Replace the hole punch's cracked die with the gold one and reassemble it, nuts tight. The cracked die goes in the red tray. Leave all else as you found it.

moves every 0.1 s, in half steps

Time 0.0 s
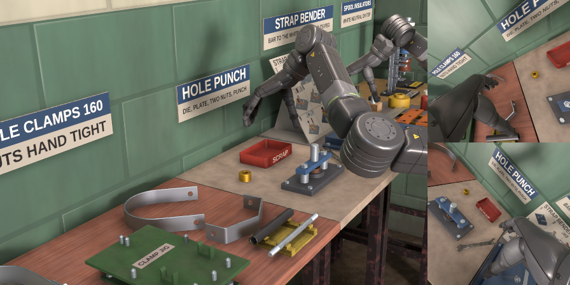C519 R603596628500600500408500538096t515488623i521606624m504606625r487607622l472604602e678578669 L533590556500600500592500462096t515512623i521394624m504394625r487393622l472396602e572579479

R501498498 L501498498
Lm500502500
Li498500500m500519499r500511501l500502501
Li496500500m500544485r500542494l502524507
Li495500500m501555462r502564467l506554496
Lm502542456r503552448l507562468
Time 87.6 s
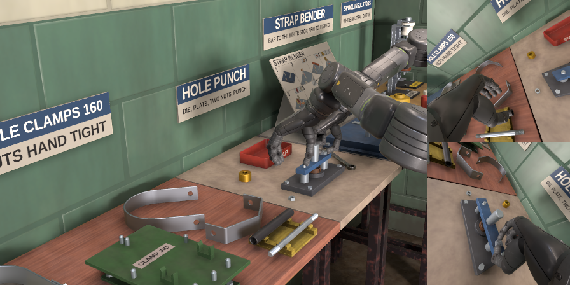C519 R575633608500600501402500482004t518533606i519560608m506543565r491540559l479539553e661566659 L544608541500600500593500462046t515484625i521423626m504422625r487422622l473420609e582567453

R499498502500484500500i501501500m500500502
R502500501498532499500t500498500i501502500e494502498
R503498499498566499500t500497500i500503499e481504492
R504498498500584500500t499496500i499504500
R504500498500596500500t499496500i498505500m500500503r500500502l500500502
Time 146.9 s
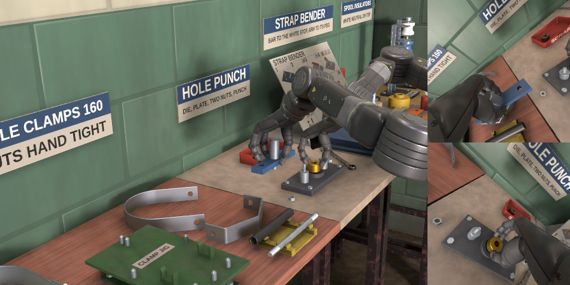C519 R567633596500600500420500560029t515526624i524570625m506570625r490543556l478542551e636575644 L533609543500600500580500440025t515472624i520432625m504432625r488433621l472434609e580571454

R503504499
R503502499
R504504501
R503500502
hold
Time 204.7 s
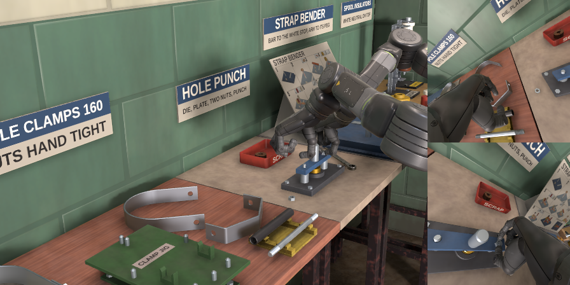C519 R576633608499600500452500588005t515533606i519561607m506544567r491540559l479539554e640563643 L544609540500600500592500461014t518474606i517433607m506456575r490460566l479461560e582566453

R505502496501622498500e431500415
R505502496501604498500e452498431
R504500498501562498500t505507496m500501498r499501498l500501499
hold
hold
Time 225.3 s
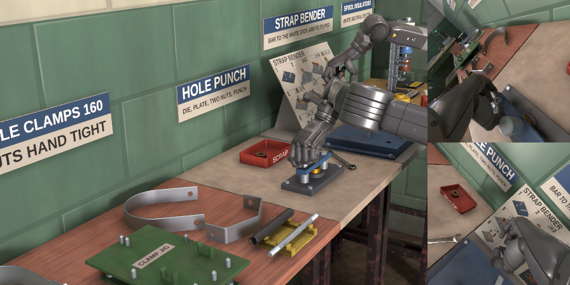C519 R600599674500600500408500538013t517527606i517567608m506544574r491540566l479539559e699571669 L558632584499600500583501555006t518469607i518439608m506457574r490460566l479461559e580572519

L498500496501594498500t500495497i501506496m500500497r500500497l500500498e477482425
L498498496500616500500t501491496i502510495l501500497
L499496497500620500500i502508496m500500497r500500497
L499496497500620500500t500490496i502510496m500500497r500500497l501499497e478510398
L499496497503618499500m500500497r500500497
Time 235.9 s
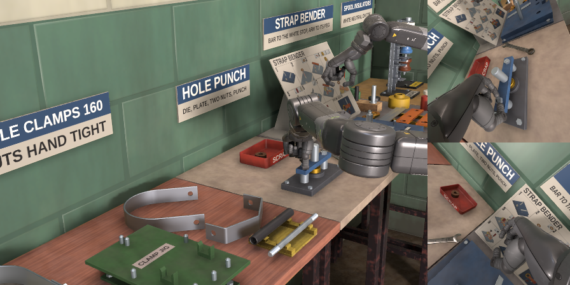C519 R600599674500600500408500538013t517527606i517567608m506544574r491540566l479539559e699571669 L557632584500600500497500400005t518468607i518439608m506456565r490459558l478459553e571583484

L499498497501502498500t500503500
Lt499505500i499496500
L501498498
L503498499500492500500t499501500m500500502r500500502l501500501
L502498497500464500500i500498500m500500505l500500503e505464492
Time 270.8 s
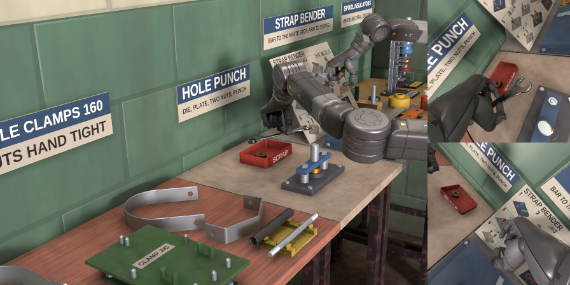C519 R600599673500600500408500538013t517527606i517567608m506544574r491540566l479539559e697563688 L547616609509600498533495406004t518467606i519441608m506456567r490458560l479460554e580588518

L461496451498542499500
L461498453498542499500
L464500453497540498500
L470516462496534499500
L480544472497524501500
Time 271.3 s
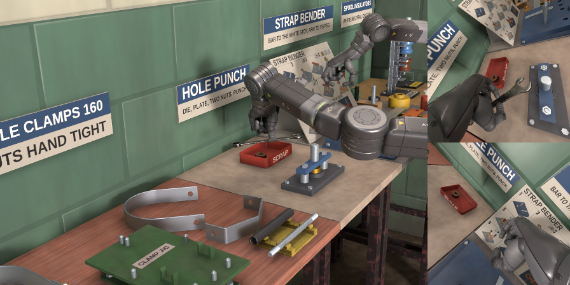C519 R600599673500600500408500538013t517527606i517567608m506544574r491540566l479539559e697563688 L537617598510599492499492400004t518467606i519441608m506456567r490458560l479460554e581588523

L489570483497514501500
L497576491e499536494
L501568496e499532490
L502558497
L502548497
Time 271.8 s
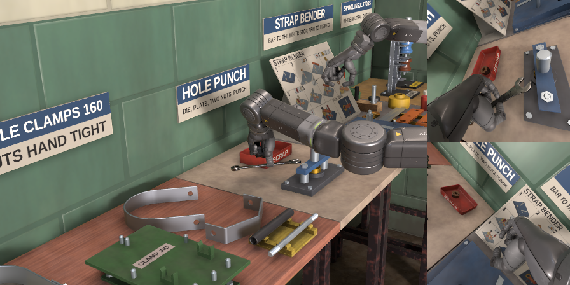C519 R600599673500600500408500538013t517527606i517567608m506544574r491540566l479539559e697563688 L535635596509599490493491401004t518467606i519441608m506456567r490458560l479460554e580596523

L501540498
L501530498502500501500
L503522499
L502516497
L502512497
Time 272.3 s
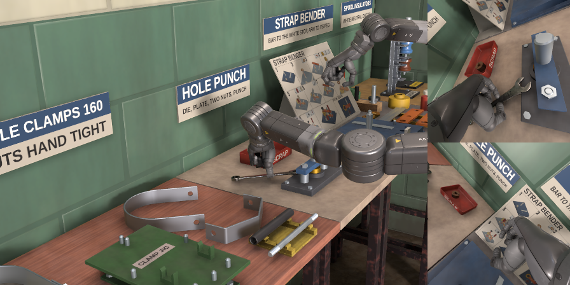C519 R600599673500600500408500538013t517527606i517567608m506544574r491540566l479539559e697563688 L535644596509599491493491401004t518467606i519441608m506456567r490458560l479460554e581601522

L502508497
hold
hold
hold
Lt499499499i500502499
Lt501500500i500501500
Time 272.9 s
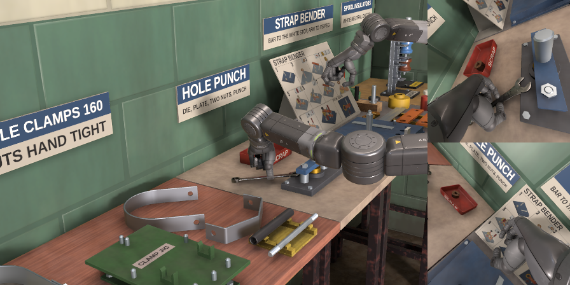C519 R600599673500600500408500538013t517527606i517567608m506544574r491540566l479539559e697563688 L536645596509599491493491401004t518467606i519441608m506456567r490458560l479460554e581602522

Lt500501500i500499500
Lt500502500i500498500
Lt500503500i500497500
Lt500503500i500497500
Lt499505500i499493500m500501503r500500502l500500502
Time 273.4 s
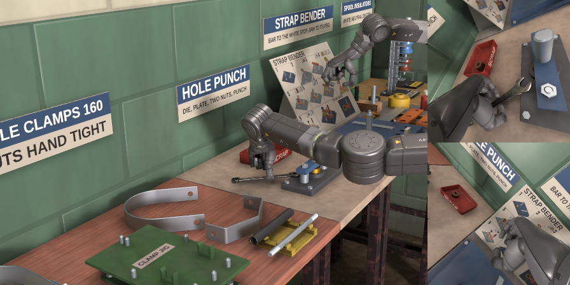C519 R600599673500600500408500538013t517527606i517567608m506544574r491540566l479539559e697563688 L536644596509599491493491401009t518470607i518438609m506456567r490458560l479460554e581602522

Lm500501505r500500503
Li499496499m500500506l500500503
Lm500500504r500500502
Lm500500503r500500502l500500502
hold
L501490498r500500502l500501501
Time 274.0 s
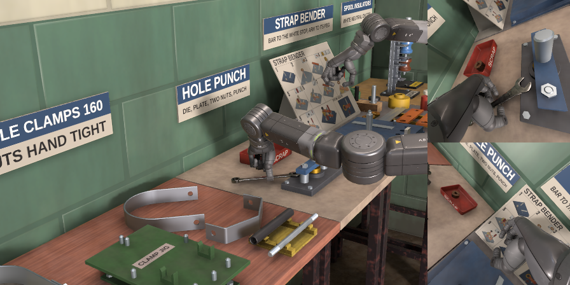C519 R600599673500600500408500538013t517527606i517567608m506544574r491540566l479539559e697563688 L536644596509599491493491401015t517474606i517432608m506457574r490459564l478460558e581602522

L501476498r500501501
L502458497
L502446497r500501501l501501501
L502444497
L501450498
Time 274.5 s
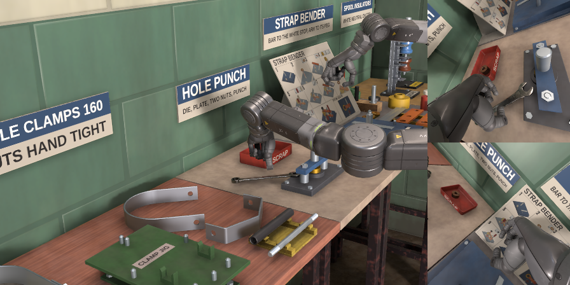C519 R600599673500600500408500538013t517527606i517567608m506544574r491540566l479539559e697563688 L535636596508599491493492401015t517474606i517432608m506457574r490460566l479461559e580597522

L501466498
L502482497
hold
hold
L501498498
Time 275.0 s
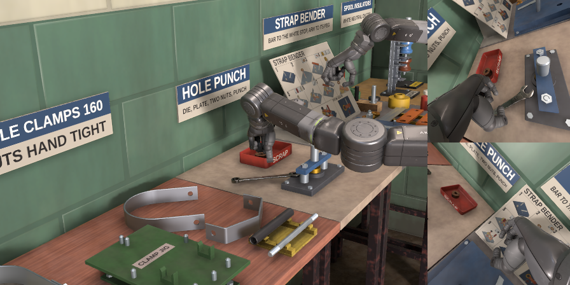C519 R600599673500600500408500538013t517527606i517567608m506544574r491540566l479539559e697563688 L536631596509599491493491401015t517474606i517432608m506457574r490460566l479461560e580595523

hold
hold
Lt501502504i499496506m500500504
Lt501512513i499485515m499496521
Lt500526518i502472517m499475543
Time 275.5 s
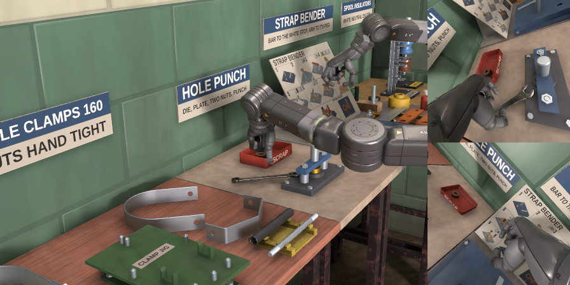C519 R600599673500600500408500538013t517527606i517567608m506544574r491540566l479539559e697563688 L535631596509599491493491401027t518481615i516422619m505456587r490460566l479461560e581595523

Lt500531513i505470510m500451544
Lt499526503i506482502m501443528
Lt498514498i505491498m501460509
Lm501480501
hold
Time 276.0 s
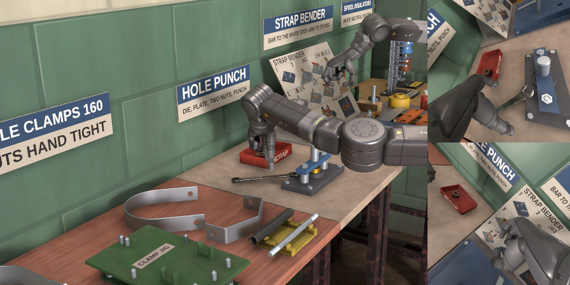C519 R600599673500600500408500538013t517527606i517567608m506544574r491540566l479539559e697563688 L535631596509599491493491401096t516511623i523399626m506395626r490460566l479461560e581595523

Lt499501500
hold
Lt500491502i501500500m500503500
L501500496t500485502i501506500m500509500
L499504497503500499500t500488501i500508500m500512500
L499508497503498499500t500490500i500507499m500511500
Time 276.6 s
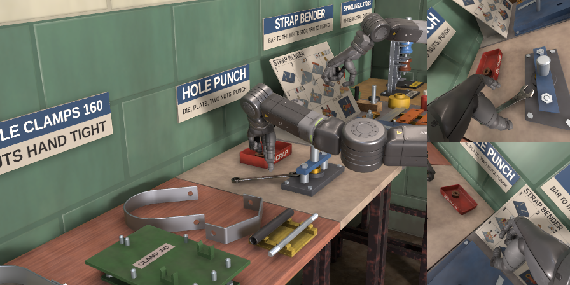C519 R600599673500600500408500538013t517527606i517567608m506544574r491540566l479539559e697563688 L535631596509599491493491401085t515501625i524403627m506399626r490460566l479461560e580595523

L499510497504498501500t500491500i500507499m500511500
L499510497t500490500i500509500m500512500
L499510497504498501500t500489500i500511500m500512500e499504494
L499508497t500491500i500511500m500512500e499502494
L499510494504498501500t500491500i500511500m500512500
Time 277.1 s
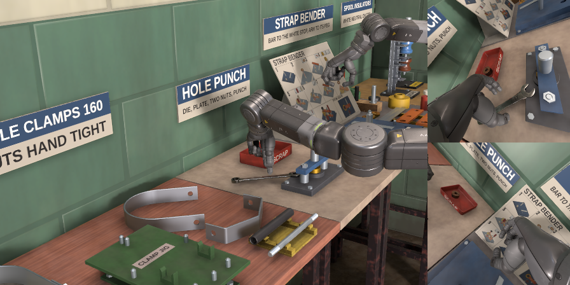C519 R600599673500600500408500538013t517527606i517567608m506544574r491540566l479539559e697563688 L535634596509599494495495400051t515486625i524419626m506420626r490460566l479461560e580597521

L498510496t500492500i500512500m500512500
L498510496504498501500t500491500i500506500m500506500
L499510497504498501500t500496500i500506500m500505500
L499510497t500496500
L499508497503500499500t500497499i500504499m500504499
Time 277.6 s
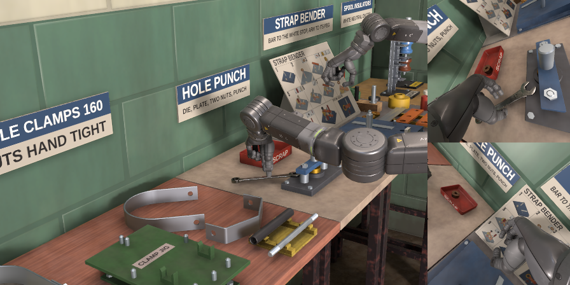C519 R600599673500600500408500538013t517527606i517567608m506544574r491540566l479539559e697563688 L534637596508600498496498400030t515476625i524431626m506432626r490460566l479461560e580599519

L499504497503500499500t500490497i500506498m500505498r500500498l500499498
L501502498t500499500i500501500m500501500r499500500l500499500
Lm500499501
Lt500504501i500497501r500500501l500500501
hold
Lm500499500
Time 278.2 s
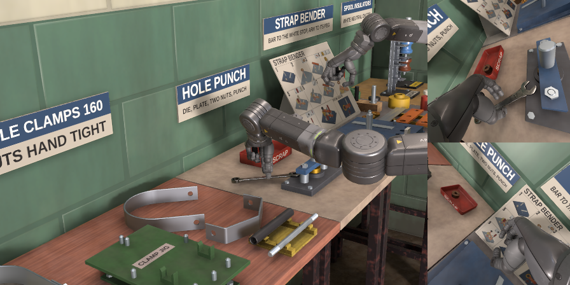C519 R600599673500600500408500538013t517527606i517567608m506544574r491540566l479539559e697563688 L534638596509600499496499400026t515474624i524433626m506433626r490460566l479461560e580600519

hold
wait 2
L502504497
L502510497
L502516497
L501514498
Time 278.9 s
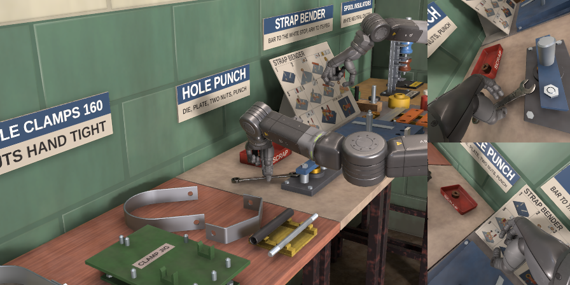C519 R600599673500600500408500538013t517527606i517567608m506544574r491540566l479539559e697563688 L534640596509600499496499400026t515474624i524433626m506433626r490460566l479461560e580601519

L501508498
hold
L502498497
Lt500495500i500506500m500506500
hold
Li500506500m500506500
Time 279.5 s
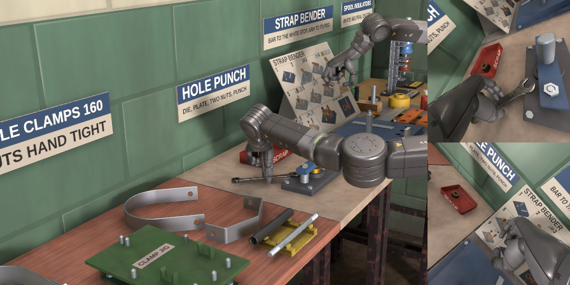C519 R600599673500600500408500538013t517527606i517567608m506544574r491540566l479539559e697563688 L534642596509600499496499400017t515470624i524438626m506438626r490460566l479461560e580602519

Lt500496500i500506500m500505500
Lt500496500
Lt500499499i500502499m500502499
Lt500494498i499502498m500503498r500500499l500500499
Lt501489496i499504498m500504497r500500497l500500497
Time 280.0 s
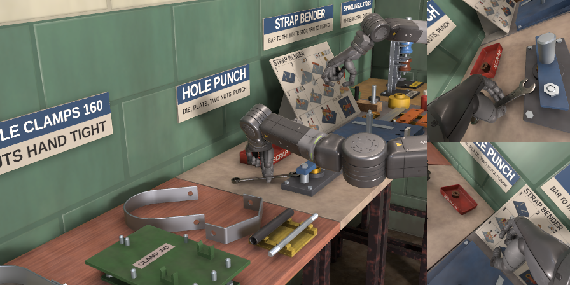C519 R600599673500600500408500538013t517527606i517567608m506544574r491540566l479539559e697563688 L534642596509600499496499400014t515469624i524440625m506440625r490460566l479461559e580602519

Lt501488496i499505498m500505497l501500497
Lr500500497
Lt501490497i499506498r500500497l501499498
Lm499505498l500500498
Lr500500497l500500498
Lr500500497l500500498
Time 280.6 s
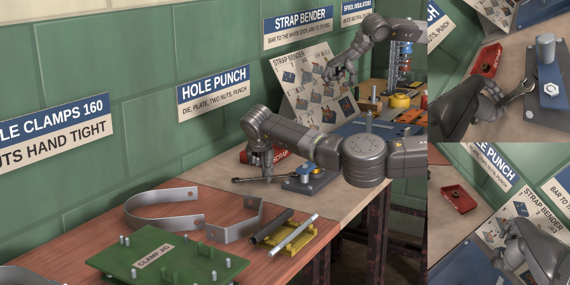C519 R600599673500600500408500538013t517527606i517567608m506544574r491540566l479539559e697563688 L534642596509600499496499400012t515468624i524440625m506440625r490460561l479460555e580602518

hold
Lr500499497l500499498
hold
L501494498
L502486497r499499499l500499499
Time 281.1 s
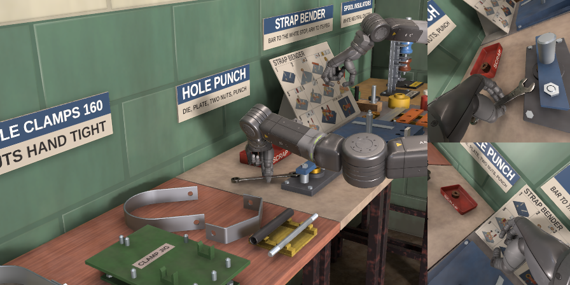C519 R600599673500600500408500538013t517527606i517567608m506544574r491540566l479539559e697563688 L534642596509600499496499400012t515468624i524440625m506440625r491459557l479459552e580602519

L505472496
L503458495502496501500
L504446493r500498499
L505440492500494500500
L508438488500490500500
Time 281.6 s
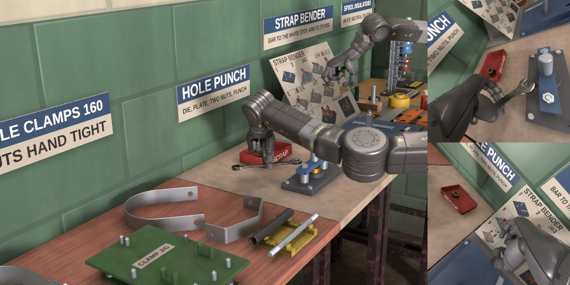C519 R600599673500600500408500538013t517527606i517567608m506544574r491540566l479539559e697563688 L534632595508600499499499400012t515468624i524440625m506440625r490457556l478458551e580598517

L508454481500482500500e497478465
L507472471502476501500
L508488462502470501500
L509494456501466503500
L513498454501462503500
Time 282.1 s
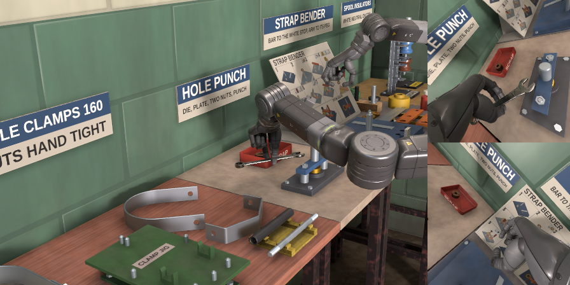C519 R600599673500600500408500538013t517527606i517567608m506544574r491540566l479539559e697563688 L536625587507600502524500403012t515468624i524440625m506440625r490457556l478458551e580596502

L513498454501460503500
L513498454502460501500
L513498451502460501500
L514498452501458503500
L515496455501458503500e516488450
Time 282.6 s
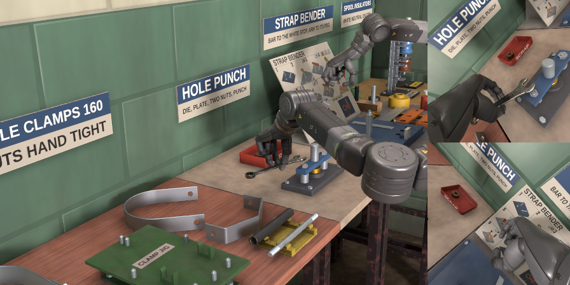C519 R600599673500600500408500538013t517527606i517567608m506544574r491540566l479539559e697563688 L539626577504600504553502415012t515468624i524440625m506440625r490457556l478458551e583596485

L519496460499458502500e516486458
L523496465499460502500e513488465
L528498468499460502500
L530498472499458502500
L534496474499458502500
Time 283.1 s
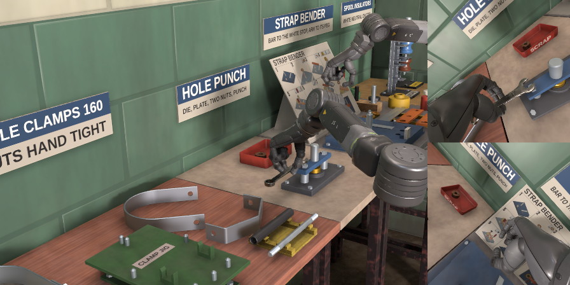C519 R600599673500600500408500538013t517527606i517567608m506544574r491540566l479539559e697563688 L545626567500600504582503443012t515468624i524440625m506440625r490457556l478458551e586593476

L537496476499458502500
L539496477499458502500
L536498481498460503500
L536498481496460502500
L536498481497460501500
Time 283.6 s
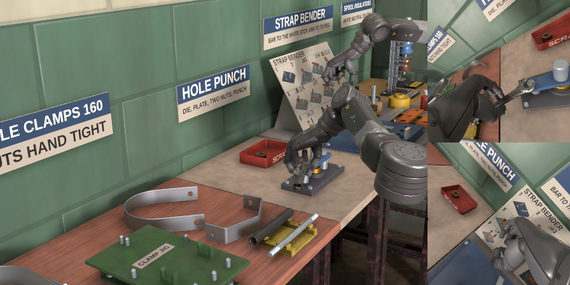C519 R600599673500600500408500538013t517527606i517567608m506544574r491540566l479539559e697563688 L554626562496600502597504475012t515468624i524440625m506440625r490457556l478458551e587592476

L534496481497464501500
L530498484497468501500e494488517
L525498488499474502500
L521498490499478502500
L514504493498486499500t500489497
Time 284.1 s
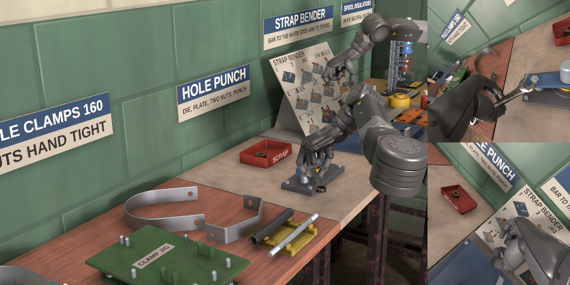C519 R600599673500600500408500538013t517527606i517567608m506544574r491540566l479539559e697563688 L560626559494600500600506498012t515468624i524440625m506440625r490457556l478458551e585590479

L508510495498492499500
L504516501
L502514501
L502508501
hold
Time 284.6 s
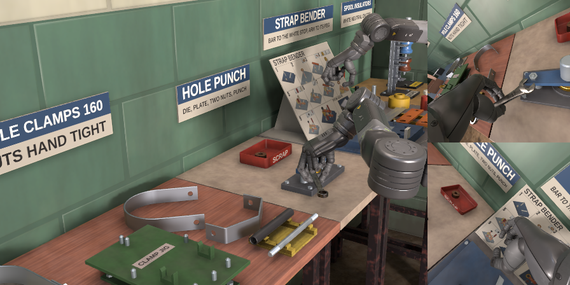C519 R600599673500600500408500538013t517527606i517567608m506544574r491540566l479539559e697563688 L561629559495600499600505501012t515468624i524441625m506440625r490457556l478458551e585592481

hold
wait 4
L501498503502496501500
L499498509501492503500
L499498509501494503500
L500496507
